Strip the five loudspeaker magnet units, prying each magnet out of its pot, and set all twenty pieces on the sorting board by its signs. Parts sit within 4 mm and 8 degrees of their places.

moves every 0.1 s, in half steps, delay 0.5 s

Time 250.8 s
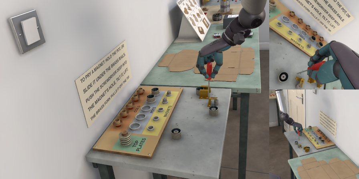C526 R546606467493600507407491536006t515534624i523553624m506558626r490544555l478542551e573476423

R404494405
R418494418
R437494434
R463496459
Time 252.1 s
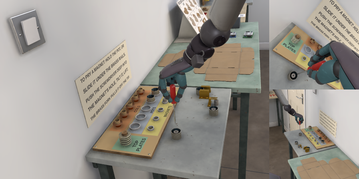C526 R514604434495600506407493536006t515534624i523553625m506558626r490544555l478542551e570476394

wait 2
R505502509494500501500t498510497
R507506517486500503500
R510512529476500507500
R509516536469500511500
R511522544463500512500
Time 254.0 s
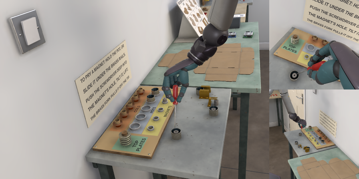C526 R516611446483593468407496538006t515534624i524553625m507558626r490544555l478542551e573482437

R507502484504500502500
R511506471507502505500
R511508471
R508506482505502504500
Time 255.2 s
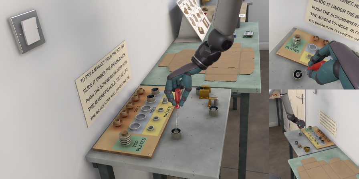C526 R517613443480593471408492538007t515534624i523554625m507558626r490544555l478542551e570484434

R495496487518498492500
R489494476525498488500
R485494465532500484500t499510497i501499500m499490495
R482494460536500482500
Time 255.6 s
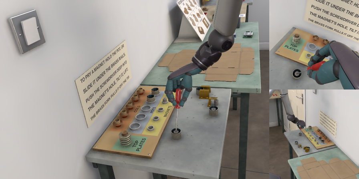C526 R518614444480593471408492539007t515534624i523554625m507558626r490544555l478542551e570484435

R482496457539500480500
R482500457537500481500t499511496m499490495
R487500468527500487500t499513496i499499499m499489495
R494500481517500493500t499514495i499498498m499488494
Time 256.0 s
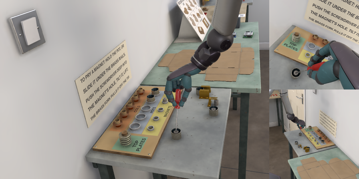C526 R517614443484596478408493537007t515534624i523554625m507558626r490544555l478542551e568482429

Rt499512496i499499499m499489495
Rt499510497m499490495
hold
Ri500499500
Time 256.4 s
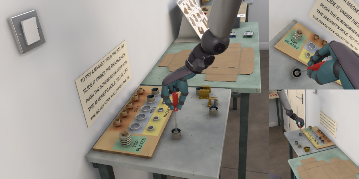C526 R514613436495600500407495536006t515534624i524554625m507558626r490544555l478542551e564481403

R501502502
R500506500501500497500
R500508500t499505499m500495498
Rt499500500i499500500m500500501
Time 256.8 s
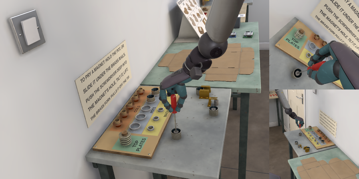C526 R514613435497600505407496536006t516534624i523554625m506558626r490544555l478542551e564482399

Rt500498500i500503500m500502500
Rt500496500i500505500m500505500
R503502501t500490500i501514500m500511499r500499502l500499501
Rt500482499i500518500m500518499r500497504l501498505
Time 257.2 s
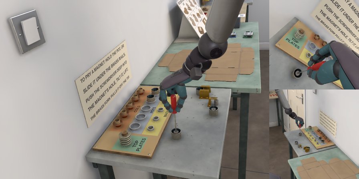C526 R513614435497600505407496536006t516534624i523554625m506558625r490544555l478542551e563482399

Rt500488500i500517501m500514500r500499505l500499504
Ri500510500r500497505l501498504
Rr500499506l500499504
Ri500501500l501499504
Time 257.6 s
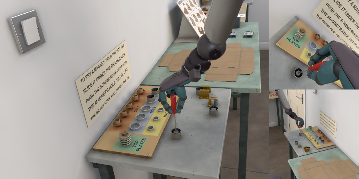C526 R513615435498600505407497536013t516531624i523557625m506561626r490544555l478541551e563483399

Rl500501503
Rr500500502l501500502
Rl500500501
hold
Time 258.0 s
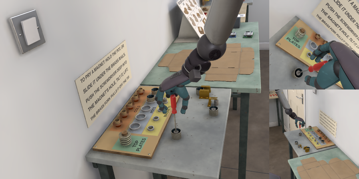C526 R513615435498600505407497536044t515517624i524576625m506577625r490540561l478539555e563483398

hold
R508484518
R516470537t500505500i500495500m500495500
R532470569500494500500
R548482588499484498500t499505500i500495500m500495500
R554498587499470498500t500503499m500498499e529488627
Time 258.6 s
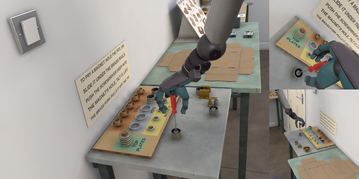C526 R513615435498600505407497536044t515517624i524576625m506577625r490540566l478539560e563483398

R555508572499460498500t500508498i500496499m500496499r500500498l501501498e529498624
R550512552497452499500t500502500i500498500m500498500r499500500l501500500
R549514541497450499500t500506499i500496499m500497499r500500498l500500499
R547514538497448499500t500497501i500502500m500501500r500500501l500500501
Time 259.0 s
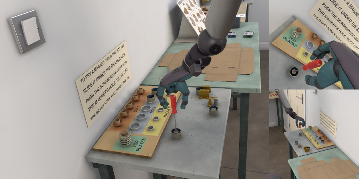C526 R516611441498600505406497535036t516521625i524572626m506572625r490540566l478539560e566479408

R549514537499448498500
R549516537499448498500m500502501
R549516537499448498500
R549516537499448498500
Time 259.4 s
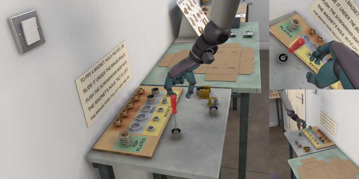C526 R524612452499600505401498514028t515526624i523569625m506569625r490540565l479539559e571479427

R549516537497448499500
R549516537496448498500
R549516537498450497500
R549514537498450497500
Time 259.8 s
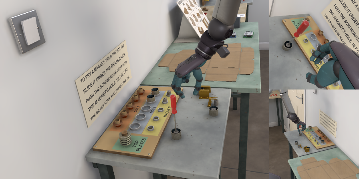C526 R531615458498600504401499485031t515524624i524570625m506570625r490540566l479539559e575482439

R548514535499450498500
R549514537499448498500
R549516537499448498500
R546516536499448498500
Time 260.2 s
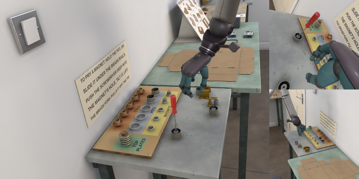C526 R538618464498600502409499458031t515524624i524570625m506571625r490540566l479539559e575486446

R546516536499450498500
R546516536499450498500
R546516536499450498500
R541524532499456498500
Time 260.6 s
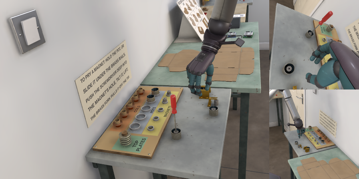C526 R546620470499600501425500434031t515524624i524570625m506571625r490540566l479539559e574492452

R532530523499464498500
R520526514499478498500
hold
hold
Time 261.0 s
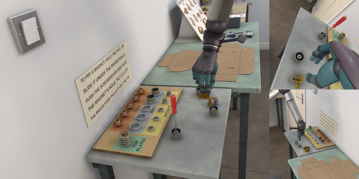C526 R553623476499600500446500416031t515524624i524570625m506571625r490540566l479539559e573498456

hold
hold
hold
hold
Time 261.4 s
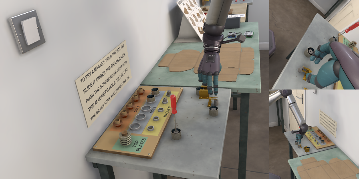C526 R558627480500600499463499407031t515524624i524570625m506571625r490540566l479539559e571503459

R500498496
hold
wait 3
R504524495
R508548493
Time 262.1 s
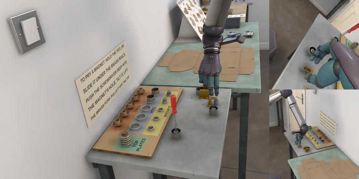C526 R558627480500600499464500407031t515524624i524570625m506571625r490540566l479539559e571503459

R508564493
R506560494
R502540496
hold
hold
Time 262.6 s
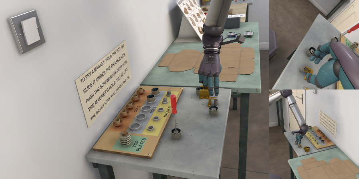C526 R558628480500600500464500407031t515524624i524570625m506571625r490540566l479539559e571503459

Rt500506500i500496500m500494500
Rt500511500i500489500m500488500
hold
Rt500503499i500499500m500499499
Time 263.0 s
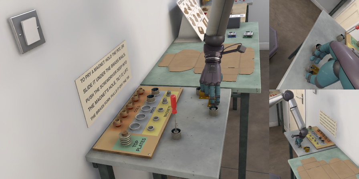C526 R558638479501600499464500407031t515524624i524570625m506571625r490540566l479539559e569511462

Rt500509497i499497499m500497498r500500498l500500499
Rt501516495i499494498m500493497r500500497l500500497
Rt502519494i499490497m500490497r500500497l501500497
R502498499r500500497
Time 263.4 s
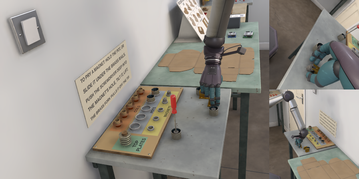C526 R558638479500600499464500407022t515528624i524567625m506565625r490540566l479539559e569511462

Rr500500497l501501498
Rl501500498
R503496498t501516494r500500497l500500498
R512496493l500500498
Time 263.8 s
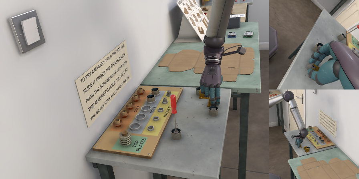C526 R559638479500600500464500407008t515537623i523561625m506559624r490540564l478539558e570511462

R522496490
R532498487r500501498l500501498
R533494486
R526478490
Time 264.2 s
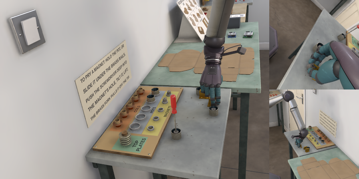C526 R559638479500600499464500407007t516537623i524560625m506559624r490540561l479540555e570511462

R513456495500502500500t502515495i499494498r500501498l500501499
R495430499500508500500
R478418499500516500500
R462432499500530500500t501514495r499501499l500501499
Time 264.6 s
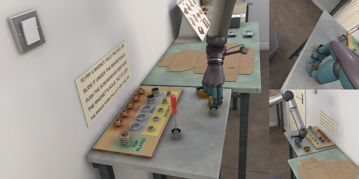C526 R562638478500600499464499407007t515537623i524560625m506559625r490540558l479540553e571510462

R449458499500540500500t501513495m499493497r499502499
R442482499500546500500m499494497
R437494499500548500500t501512495i498494498e500490493
R437498499500548500500m500494497
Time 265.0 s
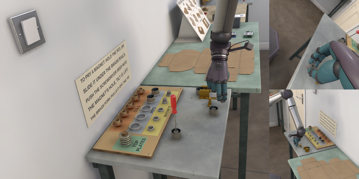C526 R563631477500600500462500408007t516537623i524560625m506559625r490541556l478541551e572502459

R437498499500548500500
R437498499500548500500t501515495i499492498m500493497
R436498497500550500500
R436498497500550500500t501516494
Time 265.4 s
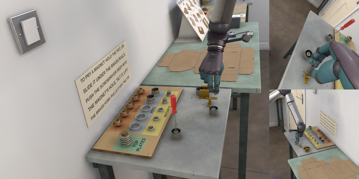C526 R555624477500600499443500418007t516538623i524561625m506559624r490543556l478542551e572498456

R436498497501550502500t501515494
R437498499501548502500t500513495
R437500499501548502500t500512495i499493497m500494497
R437500499502548499500t500511496
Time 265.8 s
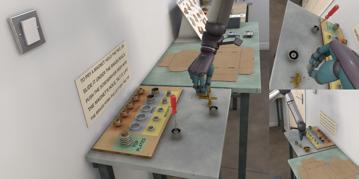C526 R545624477501600499424500436007t516538623i523561625m506559624r490543556l478542551e572496454

R436500500502550499500i499494498
R435498498502548499500t501513495i498494498
R437498499501550502500t501515494i498493498m500493497
R437498499501548502500i498492497
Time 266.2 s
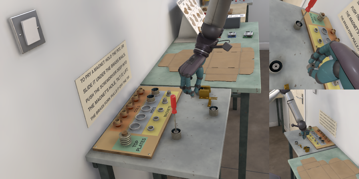C526 R534624477500600499409500459007t516538623i524561625m506559624r490543556l478542551e570495451

R437498499501548502500t501516494i499491497m500492497
R437498499500548500500
R437498499500548500500
R439504498502548499500
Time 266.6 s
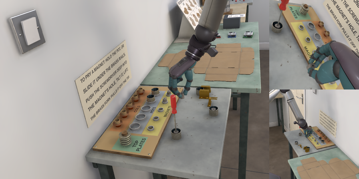C526 R524624477501600499401501485007t516538623i523561625m506559624r490543556l478542551e567495447

R443510498502544499500
R460528498500532500500t500514495
R477542499501520502500
R493540500
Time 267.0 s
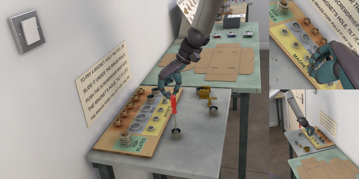C526 R513624476500600499401500512007t516538623i524561625m506559625r490543556l478542551e564495443

Ri498493498m500493497
hold
Rt501514495i499493498
Rt501513495
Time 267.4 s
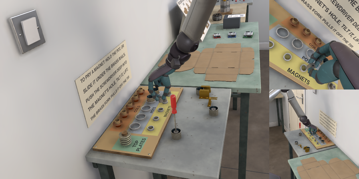C526 R505626476501600499406501534007t516538623i524561625m506559625r490543556l478542551e559499438

Ri499493498
hold
hold
R503498501t500512496m500494497
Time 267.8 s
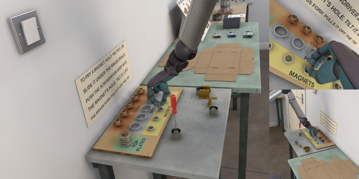C526 R504631476500600500407500536007t515537623i523561625m506559625r490543556l478542551e556502436

hold
Ri499494498
hold
Rt500512496
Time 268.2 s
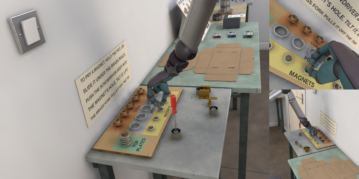C526 R504631476500600500407500536007t516537623i524561625m506559625r490543556l478542551e556502436

hold
hold
R503504498496500493500
R500502500495500487500
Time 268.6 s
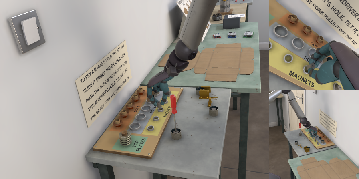C526 R504631476500600500407500536007t515537623i524560625m506559625r490543556l478542551e556502436

R500502500492500482500e534496559
R499498505493500483500e526500545
R497500506494500485500
R499500505497500486500e480512477
R499504503496500484500e463518452
R503502501496500484500
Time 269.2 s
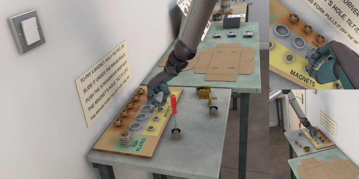C526 R504632476504600498407505536007t515537623i524560625m506559625r490543556l478542551e559501442

R503504501495500487500
R503504501
R501506502
R499504503
